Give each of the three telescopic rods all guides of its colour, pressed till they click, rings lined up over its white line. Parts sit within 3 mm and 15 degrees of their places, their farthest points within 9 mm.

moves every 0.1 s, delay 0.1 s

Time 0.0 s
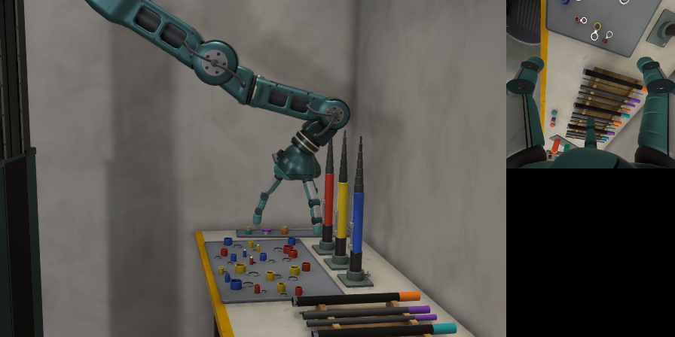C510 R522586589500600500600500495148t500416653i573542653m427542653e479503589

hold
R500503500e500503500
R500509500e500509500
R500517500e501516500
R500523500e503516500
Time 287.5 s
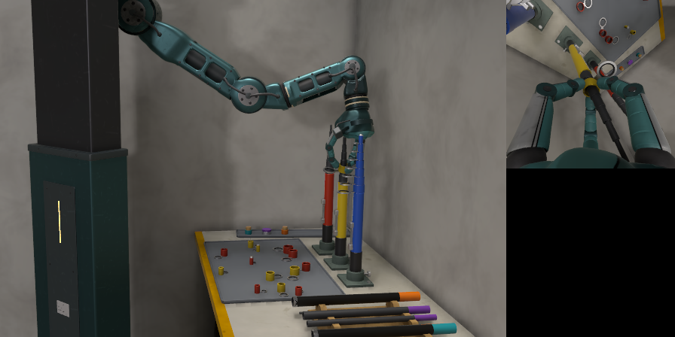C510 R557568664484592535462462584024t500481652i518510653m481511653e495523662

R501511499503500501500i495499498m504498498
R500512499i495499498
R500511499i495498498m504499498
R500508499i497499499m502499499
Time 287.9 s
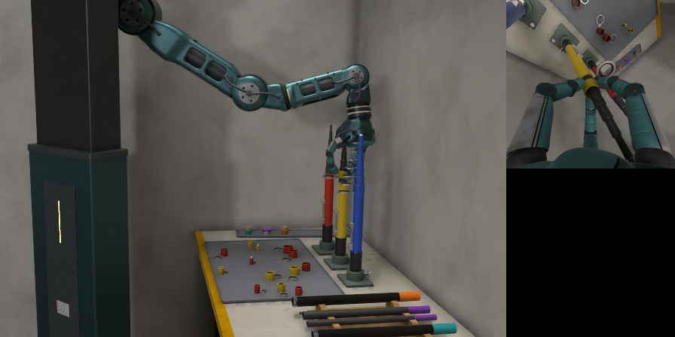C510 R557573664482590539462457582024t500481652i518511653m481511653e496522660

R500506500501501501500t500500499i499500500m500500501
Rt500499500i501500500m499500500
R500501500501500500500t500498500i502501500m499501500
R500499501501499500500t500497500m498501499
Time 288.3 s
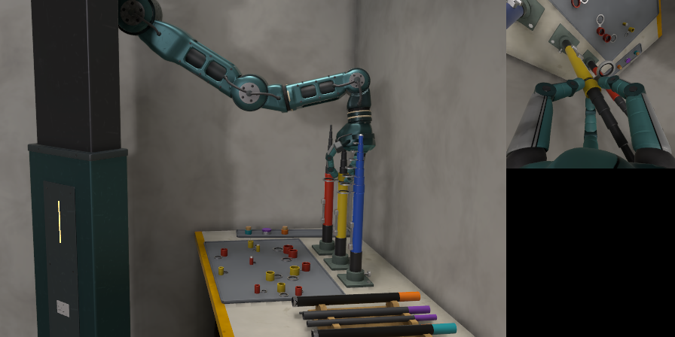C510 R558575663482590540464456582027t500480652i520511653m480511653e496522660

R499497501502500501500t500496501i502501500m498501500
R500494501t500493500i505503500m496503500
R500490500i504502499
R501489500499500499500
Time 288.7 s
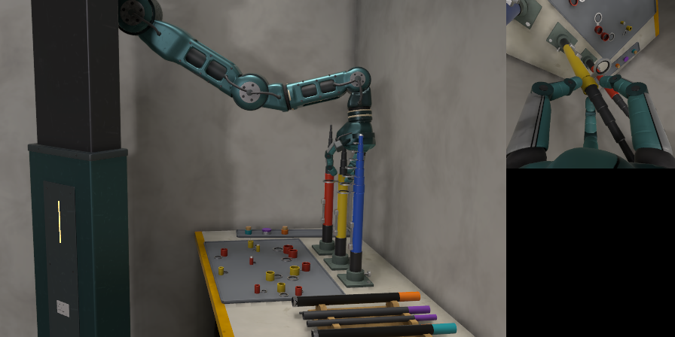C510 R557573664481589542464454581035t500474653i523513653m477513653e496521659

R501492499497500499500
R500495499497500499500t500505500i496498500m505497500
R500496499498500499500t500505500m505497500
R500497499m505497500
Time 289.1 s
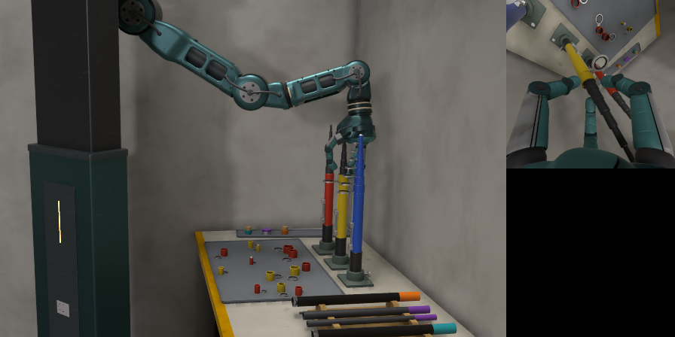C510 R558570663483590539463457583035t500474652i523513652m477513653e496521660

Rt500505500i496498500m505497500
Ri496498500m505497500
Rt500504500i496498500m505497500
Rt500505500i496497500m505497499
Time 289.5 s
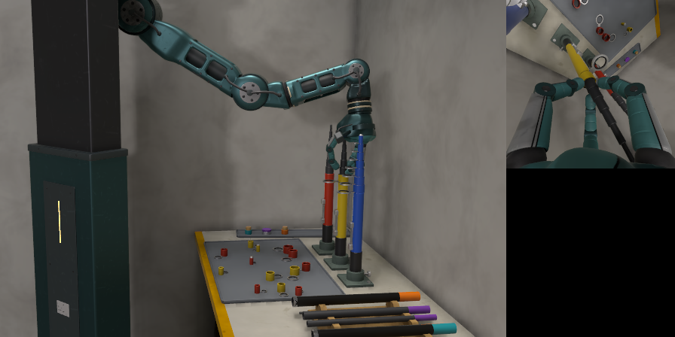C510 R558569663483591539463458583024t500480652i518511653m483510653e496522660

Ri496497500m501499499
Rt500505500i499500500
Rt500505500
Rt500505500
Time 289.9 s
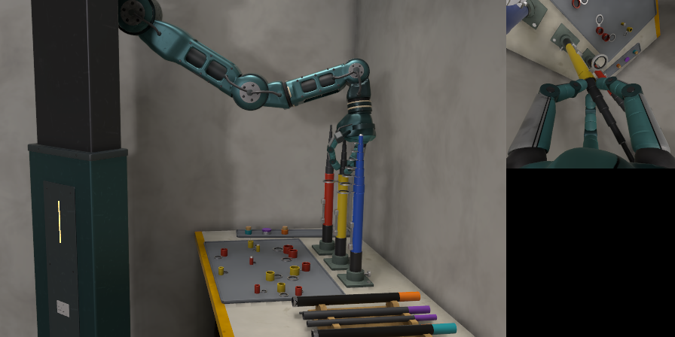C510 R558569663483591539463458583018t500485652i516509653m484509653e496521660

R500501500t500505500
Rt500501499i495497498m504498498
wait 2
Ri496498498
Rt500502499
R500503500i496498498m505498498
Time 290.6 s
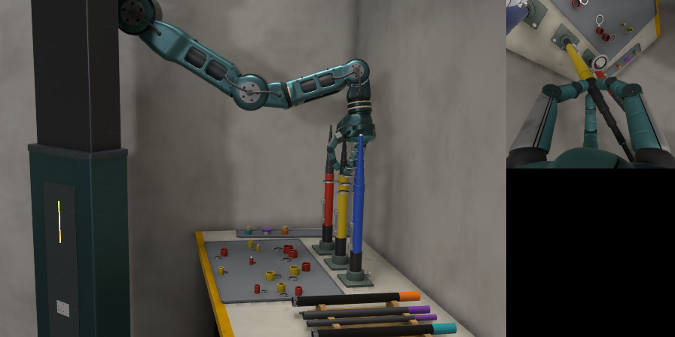C510 R558569663483591539463458583016t500487652i516509653m484509652e496522660

R500506500i495498498
R500510500
R499513500
R499515500
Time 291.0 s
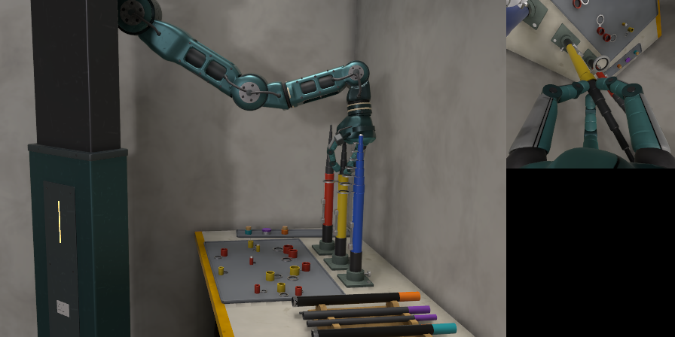C510 R558571663483591539463458583015t500489651i516509652m484509652e496522660

R499518502t500497502i494498498m505498498
R498520504t500493504i494498498m506498498
R498522505t500494504m505497498
R497522505
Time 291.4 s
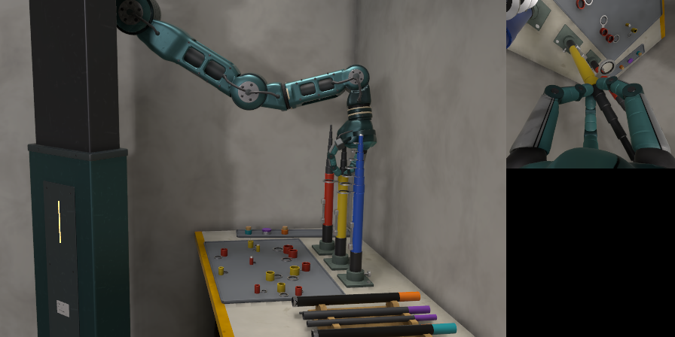C510 R558573662485591539462458583012t500496647i517510653m483510652e496521659

hold
hold
hold
R496501508499499502500t500492506i491495497m508496498
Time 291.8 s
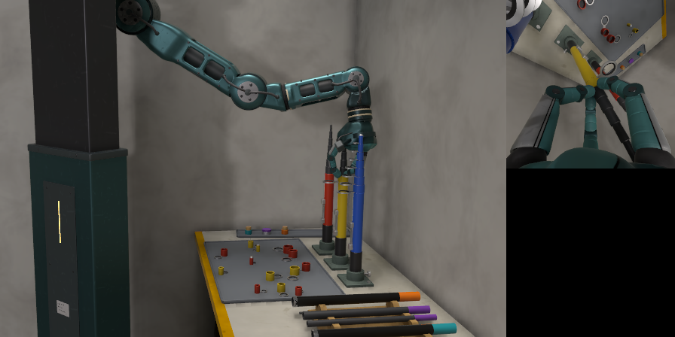C510 R559574661485591539463458583011t500499645i518510653m483510652e496521659

R496485508497499501500t500494504i492496497m507496498
R497475509489499497500t500501499i499499499m502499499
R497466508481500492500t500506495i503502500m499501499
R495451508477500489500t500506495i503501500m497502500
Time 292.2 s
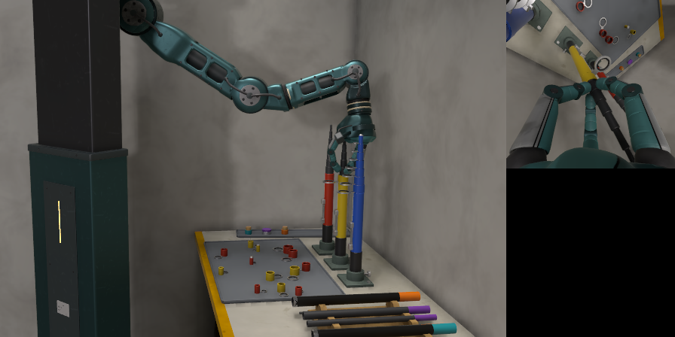C510 R558569663485593532462464585014t500492650i517510653m484509652e495524662

R494442508477500489500t500503496i503502500m495503500
R494446507485501487500t500502497i503502500
R493458505494503485500t500494500i505503500m494503500
R486475503502506480500t500485503m495503501
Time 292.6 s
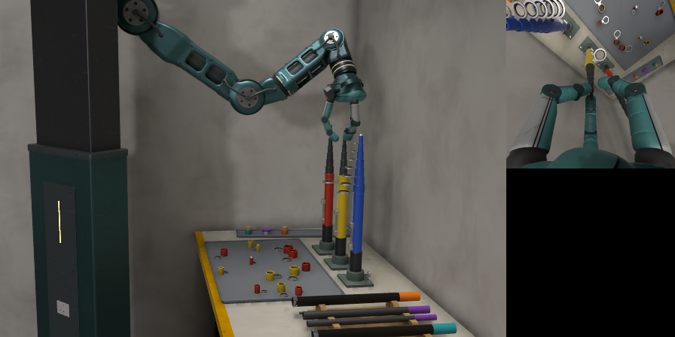C510 R556547664503600504460498591018t500493647i520511653m481511652e493526672

R478489500507510476500t500482505i502501500m497502501
R471503498513515473500t500487505m500500501
R469513498517520474500t500494503
R470522496521526478500
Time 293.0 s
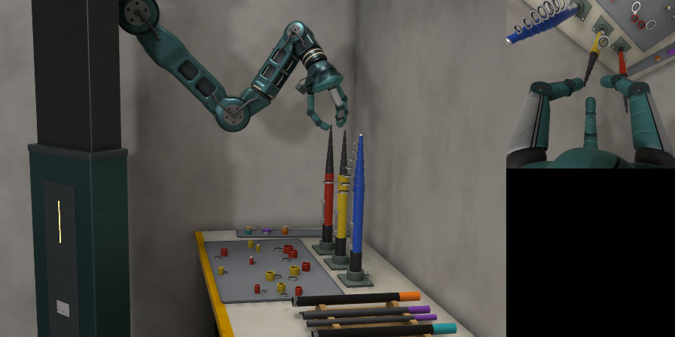C510 R549541665538592509474501597035t500477651i523513653m477514653e481539672

R474529493525530482500t500499501
R478534490526532486500
R481537489526533490500t500499500
R484538489526534493500
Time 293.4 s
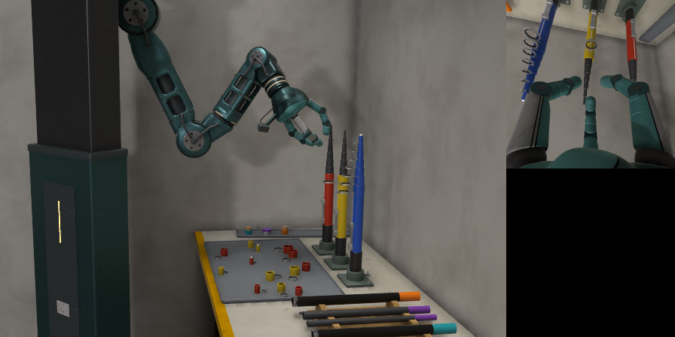C510 R538552662568572514513469594035t500474653i523513653m478513653e457554667

R486539488526535495500
R488541488526536497500
R490541488526536499500
R491540488525537501500
